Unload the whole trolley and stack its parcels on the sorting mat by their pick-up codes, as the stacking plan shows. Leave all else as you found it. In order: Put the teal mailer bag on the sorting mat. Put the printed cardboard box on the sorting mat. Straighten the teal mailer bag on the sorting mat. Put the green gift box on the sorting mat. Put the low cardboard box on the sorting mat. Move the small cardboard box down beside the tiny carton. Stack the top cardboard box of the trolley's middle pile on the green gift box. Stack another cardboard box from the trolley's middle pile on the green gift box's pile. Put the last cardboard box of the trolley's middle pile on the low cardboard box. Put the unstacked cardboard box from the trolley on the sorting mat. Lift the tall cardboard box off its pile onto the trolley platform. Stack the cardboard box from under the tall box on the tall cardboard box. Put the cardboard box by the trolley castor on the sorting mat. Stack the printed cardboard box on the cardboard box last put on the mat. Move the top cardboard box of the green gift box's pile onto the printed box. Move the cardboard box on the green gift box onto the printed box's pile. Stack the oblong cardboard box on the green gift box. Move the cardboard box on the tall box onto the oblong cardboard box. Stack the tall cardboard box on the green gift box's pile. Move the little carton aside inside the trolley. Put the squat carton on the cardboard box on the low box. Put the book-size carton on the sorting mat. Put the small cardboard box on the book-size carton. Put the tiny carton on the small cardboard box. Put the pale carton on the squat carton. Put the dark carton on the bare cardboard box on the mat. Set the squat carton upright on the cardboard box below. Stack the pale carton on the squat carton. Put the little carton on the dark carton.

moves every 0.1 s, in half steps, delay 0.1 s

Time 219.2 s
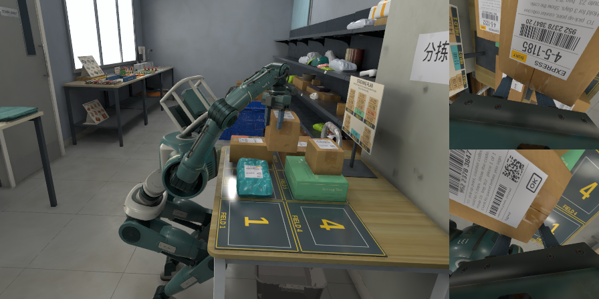C520 R549576534497600497564500423053e497554492 L567576578537593502407537505044e514562634

R499452521e499458520 L493452481e499454479
R498456519e501458516 L493456481e500454482
R498460519e501458512 L494458480e499456484
R498460519e501458512 L494458480e499456484
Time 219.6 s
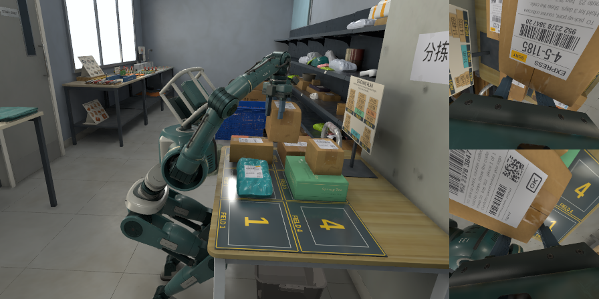C520 R549565534497600497564500424053e497543493 L567565578537593502407537505044e514551633

R498460519e504460511 L493460481e499454484
R497458521e502458514 L493458481e499456484
R497458521e503460512 L493458481e499456484
R498460519e504460511 L493460481e499456484
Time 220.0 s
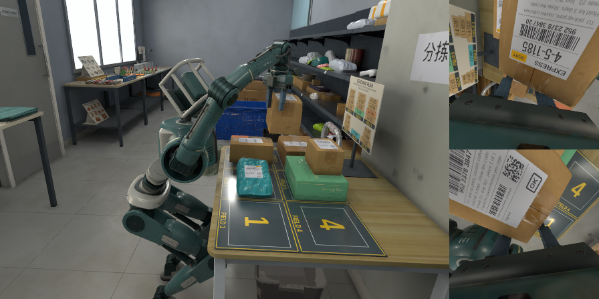C520 R549556534497600497564500423053e497534493 L567556578537593502407537505044e514543633

R498458519e500458513 L494458480e499454484
R498458519e501458512 L494458480e499454484
R495460520e505460509 L492458480e499456484
R497462521e505462509 L492460480e498458486
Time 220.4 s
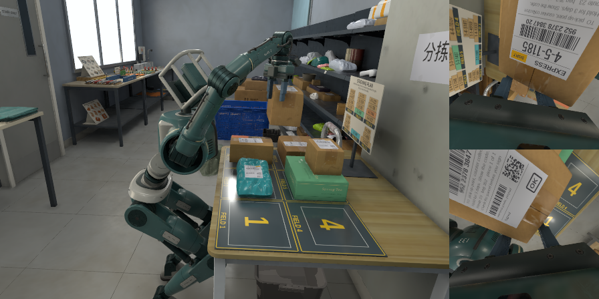C520 R549548534497600497564500423053e497527493 L567548578537593502407537505044e514536633

R498462519e504462511 L493462481e499458484
R498460519e503460512 L493462481e499458484
R497458521e499458515 L493458481e499456484
R497456521e499456515 L493456481e500454482
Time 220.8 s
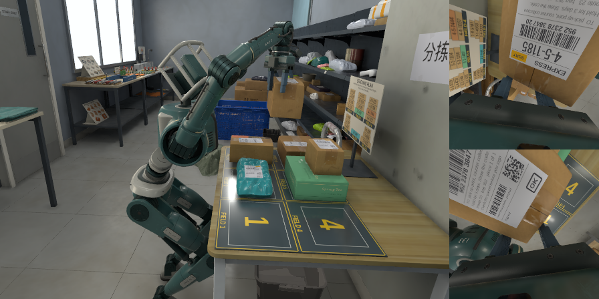C520 R549539534497600497565500424053e497517493 L567539578537593502407537505044e514525633

R498456519e500458513 L493456481e499454484
R498458519e503458512 L494458480e499456484
R498460519e505460509 L494460480e499456484
R497460521e505460509 L493460481e499456484
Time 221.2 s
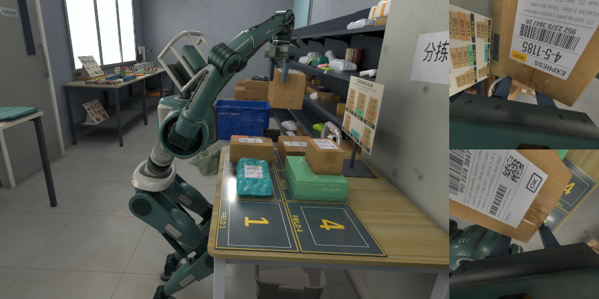C520 R549530534497600497564500423053e497508493 L567530578537593502407537505044e514516633

R497460521e504460511 L493460481e499456484
R497460521e504460511 L493458481e499456484
R498460519e504460511 L492460480e499456484
R498462519e505462509 L493462479e498456486
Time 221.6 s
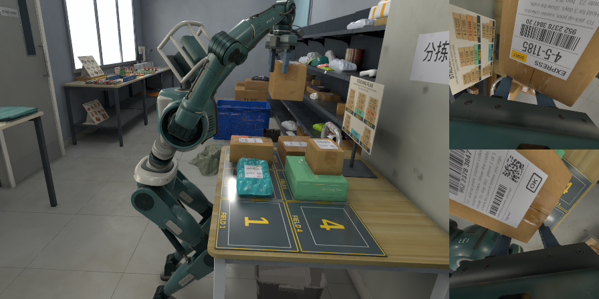C520 R549522534497600497564500423053e497499493 L567522578537593502407537505044e514508633

R498466519e504460506 L494466480e501458489
R497474521e503464504 L493474481e503464490
R497484521e501478507 L493484481e499476488
hold
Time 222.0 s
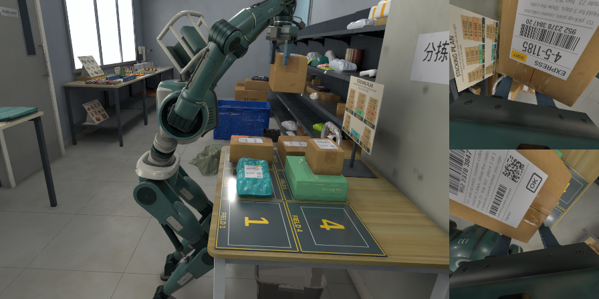C520 R549515534497600497564500423053e498493492 L567515578537593502407537505044e514501634

hold
hold
hold
R505506518 L501506479
R515518514 L512518479
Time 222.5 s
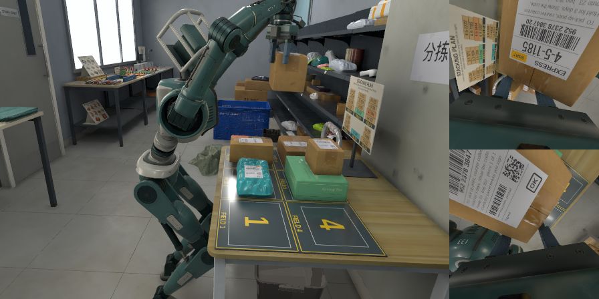C520 R549516534497600497564500423053e498493492 L567516578537593502407537505044e514502634

R530532512 L526532477
R541544511 L538544476
R551552509500492500500 L546554473
R556558509e535520510 L552562474
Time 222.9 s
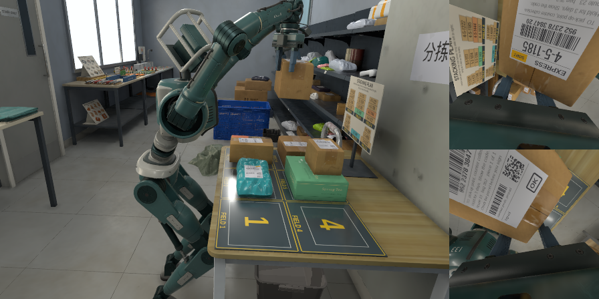C520 R556524532497600497565500424053e501495491 L575524577537593503407537505044e518505633

R560562509501492498500e534522512 L555564473
R558562508e538526514 L553564472
R560562509501492498500e540530515 L553564472
R560562509e546538511 L553564472500496500500
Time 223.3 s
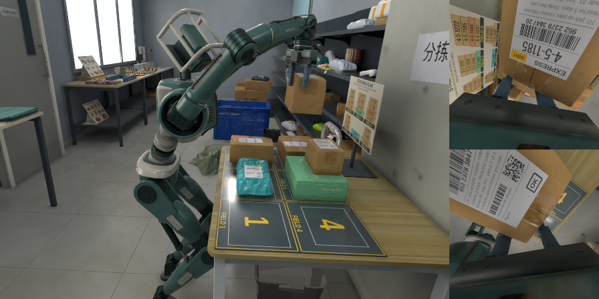C520 R571539530496600497566500424053e512502492 L589540575537593502407537505044e526513630

R560562509e548544510 L553562472
R560562509 L551564472
R560562509 L551566472498496499500
R559562511502494496500 L551564472
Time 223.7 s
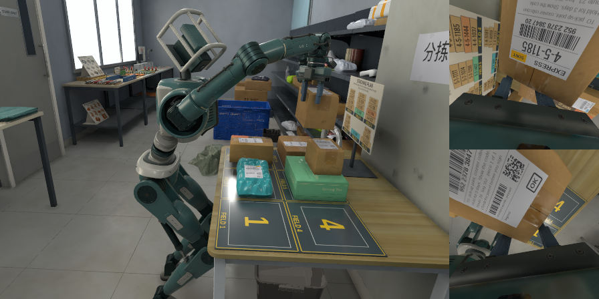C520 R584554528496600496566500425053e522512493 L602554573537593502407537504043e532521625

R552558512 L544560473500496500500e517532451
R542554514 L535554474
R530544517 L521546475
R518538518 L509540476
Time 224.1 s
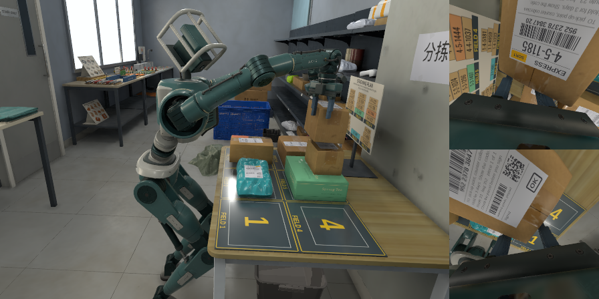C520 R593565526496600496566500425053e527519496 L611565571537593503407537503043e535527620

R508530520e505508507 L500532478
R502522519504494497500e503500504 L493522479
R499512520 L490514480
R499506520 L493508479
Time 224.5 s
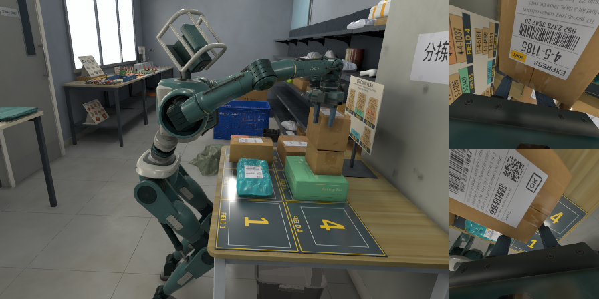C520 R595572526497600496567500426053e529523496 L613572571538593503407537503043e537531620

R499504520
hold
hold
hold
R495502515504496502519 L493500483
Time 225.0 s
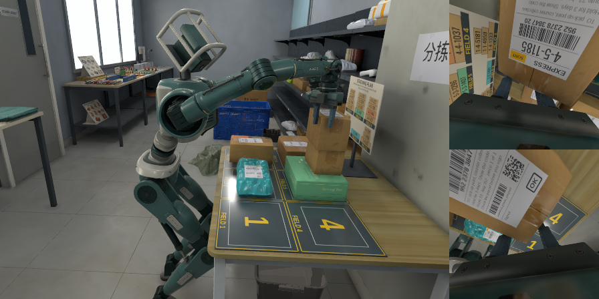C520 R595572526498600496567498426053e528522495 L613573571538593503407538503043e537531620

R489502508 L495500491
R487500496e496500476 L498500504
R485498486e495502469 L500498518
R485500481 L502498523
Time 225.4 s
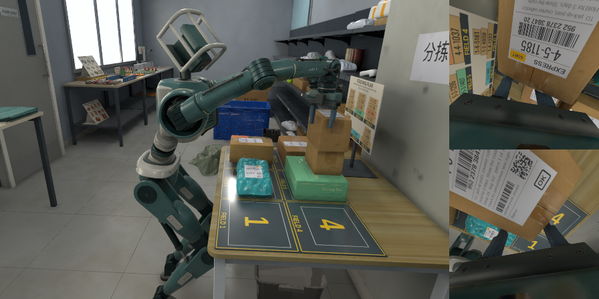C520 R593572526497600498568500427072e528522491 L613573571537593502407537503043e537531621

R487496485 L504498520
R493484492 L502486510
R497470496 L499470502
R498452499500498500500 L496450500
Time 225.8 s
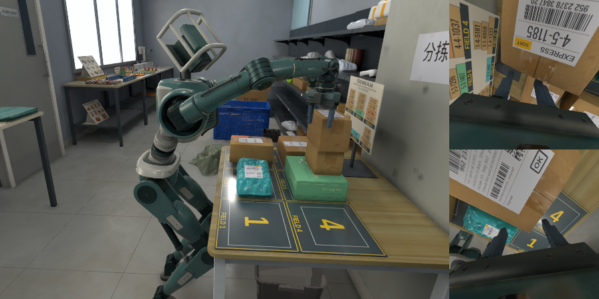C520 R591570523497600498568500427072e526521489 L613571575537593503407537502043e537530622

R497442496500496500500 L492440498500498500500
R494444488500490500500 L478442496499494502500e486466489
R491456478500484500500 L462452491499492502500
R485478466500476500500 L444472487499488502500
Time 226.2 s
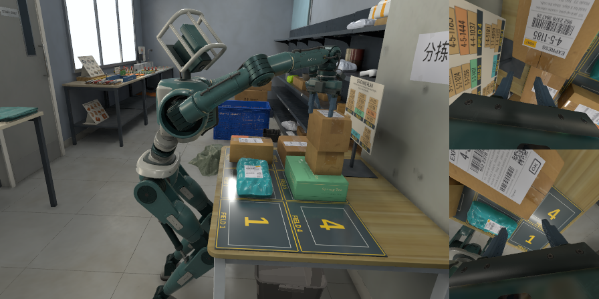C520 R590560522498600498571500430072e525518490 L611560574537593503407537500043e535526620

R481498457500470500500 L430490484498484504500
R479510452500466500500e478494449 L421500484499482506500
R479514452500464500500e475496450 L417502482499482506500
R477514451499464502500 L416504482497482505500e482474518
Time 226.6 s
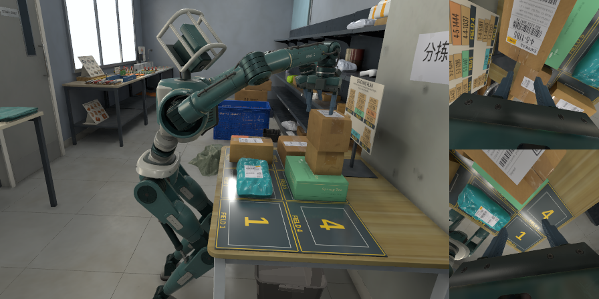C520 R586558512499600497586500449072e520516479 L594557571533594507407534488043e530519626

R477514451499466502500 L416506482497482505500e483476516
R479514452500464500500 L416506482497482505500e486480511
R481516453500466500500 L418508481497484505500e487482505
R480522455500468500500 L425514481497484505500e488486503
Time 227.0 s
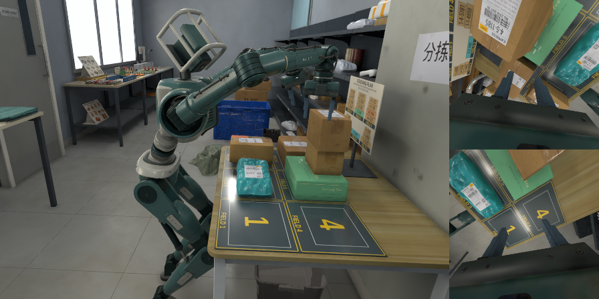C520 R581561501499600496597500475072e515518468 L575558567530595510408531475043e527514629

R482532460500472500500 L434524486499486506500e493492501
R487550472500478500500 L448544488499490506500e501502503
R492568480500486500500 L466562492498494504500e509512504
R496582489 L484582497499496502500e516522503
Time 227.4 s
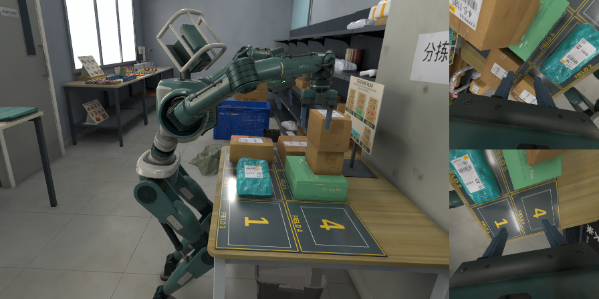C520 R578568494500600496600500492072e512521461 L563564564526596512410528467043e526513629

R500594496500498500500 L495594497e522530500
R500600500 L498602499e525536499
R500600500 L500600500e524538496
R500598500 L500598500e523538493
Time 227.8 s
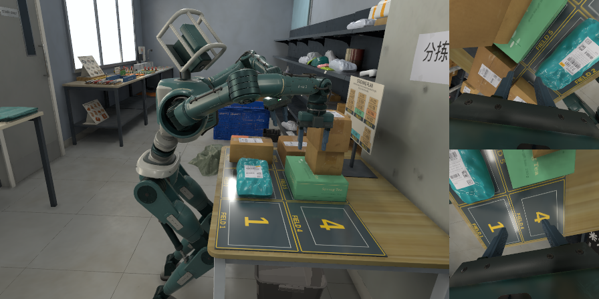C520 R578591493500600496600500496072e513530456 L561586564525596512410528465043e532521629

R498598499 L500598500e522540491
R500592500 L499592502e520540490
R500578500e513540495 L500578500e516534490
R500556500500500500500e510540494 L498558499
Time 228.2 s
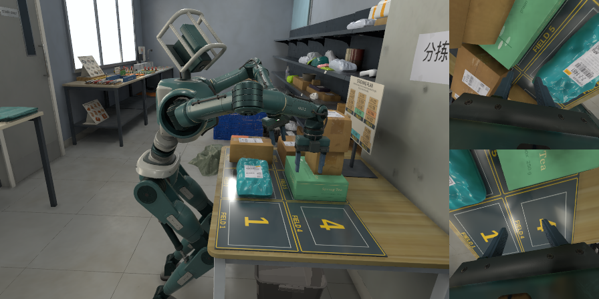C520 R578612492500600496600500495072e516538455 L561607564525596512410527465043e536529627

R500538500e507532495 L498540499
R500518500e504516497 L500518500
R500506500e500502500
L500500500
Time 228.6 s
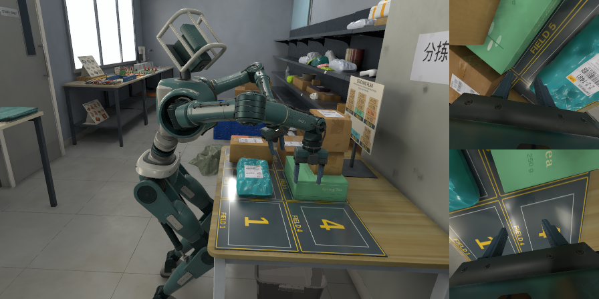C520 R577619493500600496600500495072e517543454 L561614564525596512410527465043e537532626

hold
hold
B497502494
B491507485
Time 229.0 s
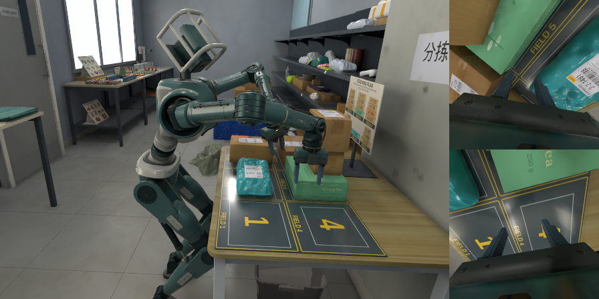C520 R577619492500600496600500495072e516542454 L561614564525596512410527465043e537532626

B484512474
B478517463
B472521453
B468525445
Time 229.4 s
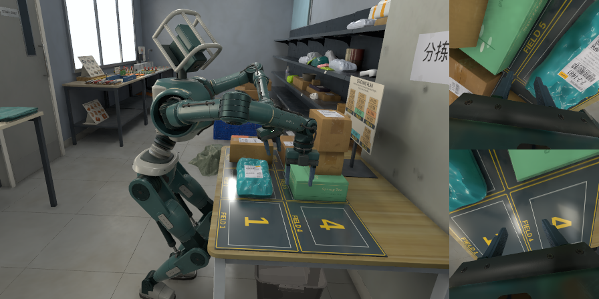C520 R563619487500600496599500486072e496542455 L553614560526596509408527473043e535532624

B463529437
B460532432
B458534427
B457535424
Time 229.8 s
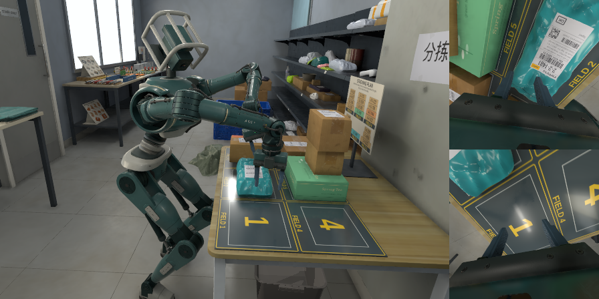C520 R531619481499600496595500467072e457542463 L535614554527596504404527492043e529532620

B455537421
B455537421
B456536422
B459534427
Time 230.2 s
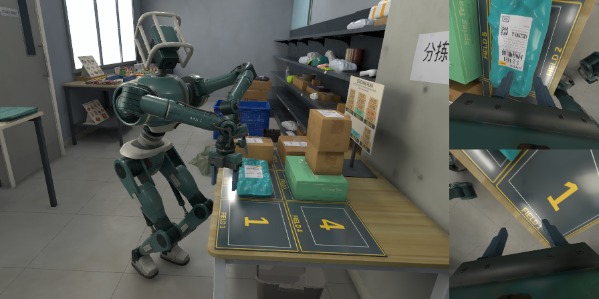C520 R495619481498600497585500448072e424542477 L515614552527596499405527512043e524532618

B460532431
B463529437
B467526444
B473522452
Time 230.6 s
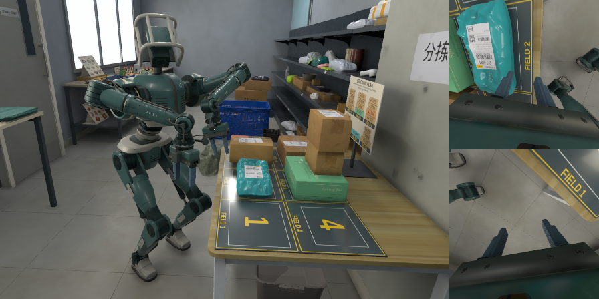C520 R457619490498600497571500430072e384542505 L493614555527596492410528534043e516532616

B478517461
B483512472
B489508482
B495503492
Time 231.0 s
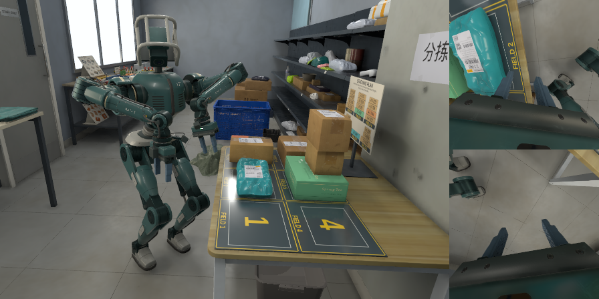C520 R441619497497600497563500423072e371542518 L483614558525596489414528543043e513532616

B497501499
B494503501
B488507500
B482511500
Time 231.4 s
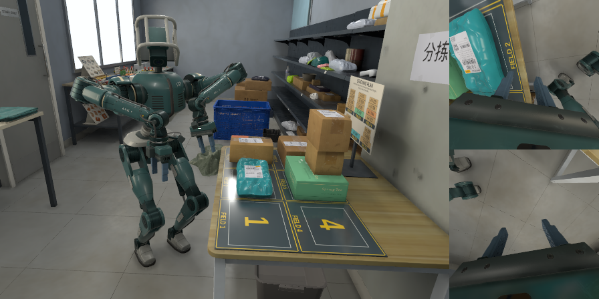C520 R440619499497600498563500422072e371542519 L482614559525596489414527544043e513532618

B477513500
B473516500
B469518500
B464521500
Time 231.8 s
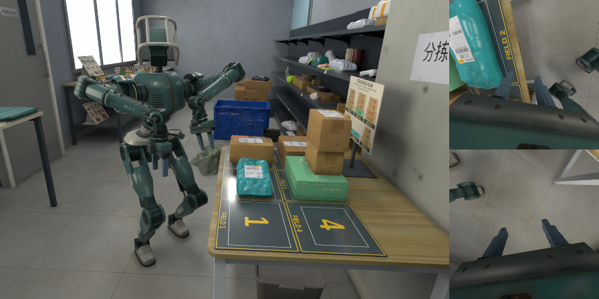C520 R437619512497600498563500422072e369542534 L480614571525596489414527544043e511532632

B459523500
B456525500
B453527500
B450529500
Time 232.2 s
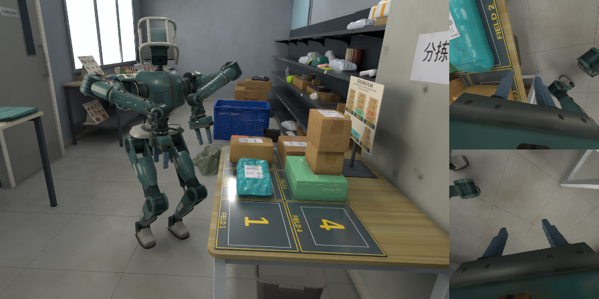C520 R434619532497600498563500422072e365542556 L476614592525596489414527544043e507532654

B447530500
B444532500
B442533501
B440535501
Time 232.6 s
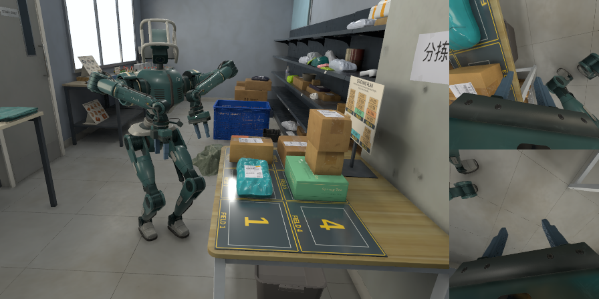C520 R430619556497600498563500422072e361542576 L472614616525596489414527544043e503532674

B439535500
B438535500
B437536500
B436537500
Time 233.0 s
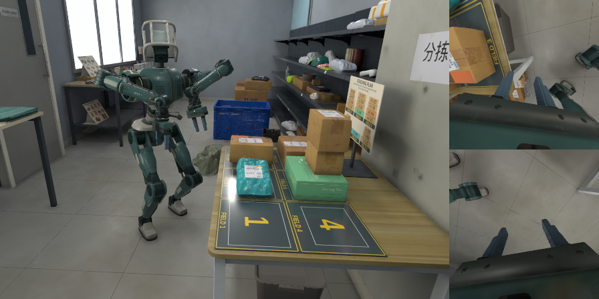C520 R425619586497600497563500422072e356542606 L467614646525596489414527544043e498532705

B436537500
B437536501
B438535501
B440534500
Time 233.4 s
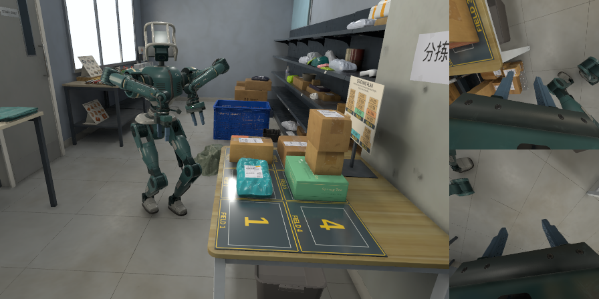C520 R419619622497600497563500422072e349542646 L461614682525596489414527544043e491532745

B442533500
B444533500
B446531500
B448530500
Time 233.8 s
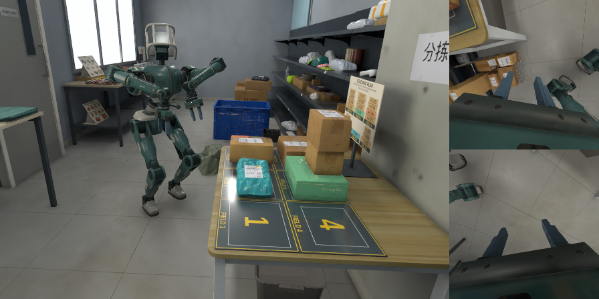C520 R414619651497600497563500422072e344542674 L456614711525596489414527544043e486532773

L500500500 B453527500
B456525500
B460523501
B463521501
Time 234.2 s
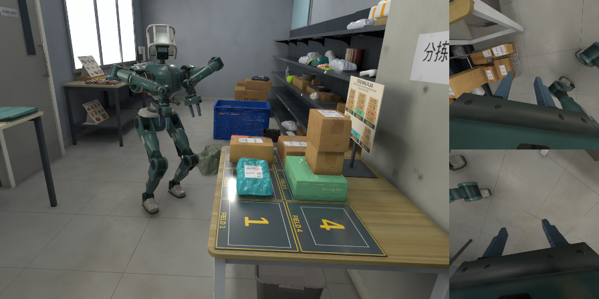C520 R410619674497600497563500422072e341542697 L452614735525596489414527544043e482532796

B468518500
B472516500
B477513500
B482510500
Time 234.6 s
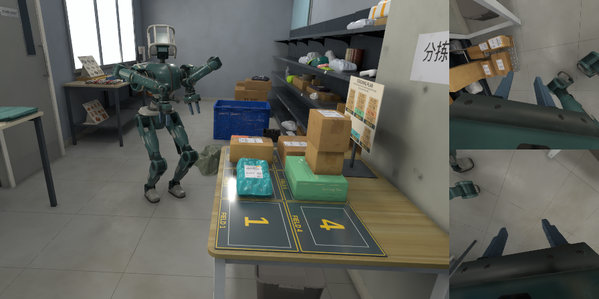C520 R407619690497600497563500422072e338542711 L449614750525596489414528544043e480532810

B487508500
B492505500
B498502501
B505503508
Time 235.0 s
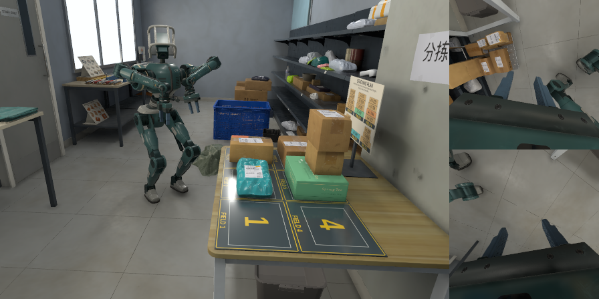C520 R406619696497600497563500422072e338542715 L448614756525596489414528543043e479532815

B513509521
B522516537
B530522551
B536526561
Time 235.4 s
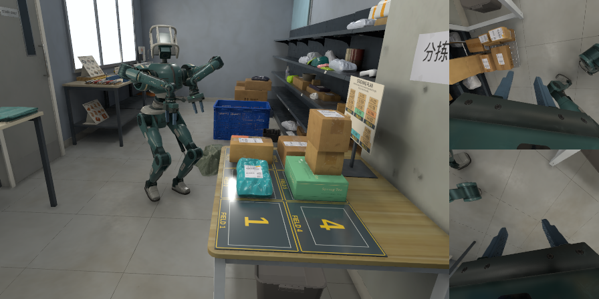C520 R420619696498600497568500426072e351542712 L459614759526596491412528538043e486532819

B538529567
B540531571
B540530570
B538528565
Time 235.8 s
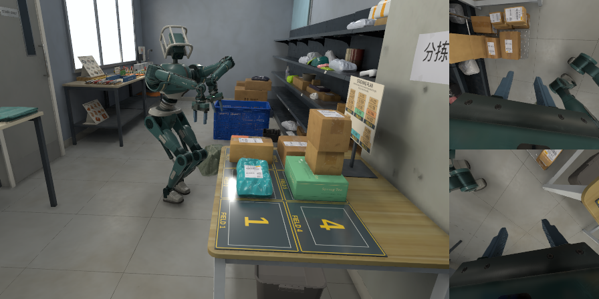C520 R474619706498600497583500444072e409542705 L498614775527596497405527517043e513532843

B534525558
B527519546
B518513533
B510507518
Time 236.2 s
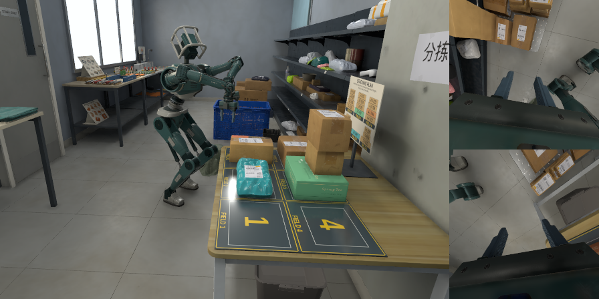C520 R511619720498600496591500458072e443542708 L523614793527596501404527502043e525532860

hold
hold
hold
hold
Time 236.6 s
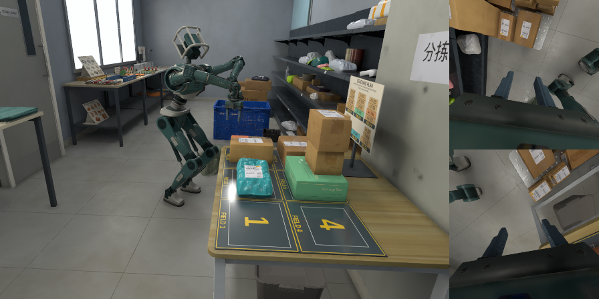C520 R515619722498600496591500459072e445542709 L525614795527596502404527500043e526532861

hold
hold
hold
B502501504
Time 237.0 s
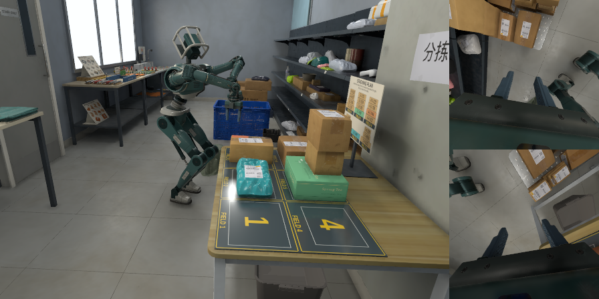C520 R515619722499600496591500459072e445542709 L525614795527596502404527500043e526532861

B510506516
B520513532
B530519548
B536524559
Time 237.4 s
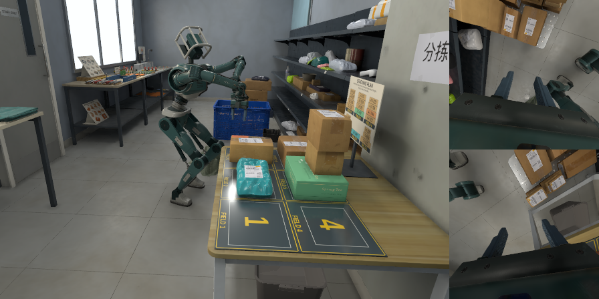C520 R533619732499600496595500468072e465542713 L537614806527596504404528491043e532532872

B539527564
B540527566
B537525561
B531521553
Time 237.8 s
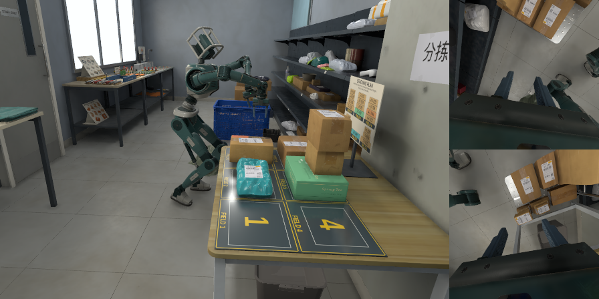C520 R567619757499600496599500485072e498542724 L559614830526596509407527475043e541532891

B523515539
B514509524
B505504507
B503503495
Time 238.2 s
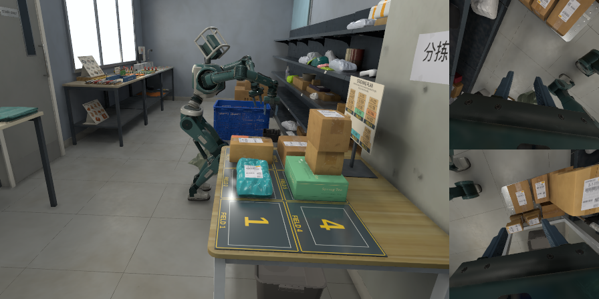C520 R585619775500600496600500495072e524542737 L569614846525596511410527466043e545532908

B507506488
B512511482
B517516477
B522520471
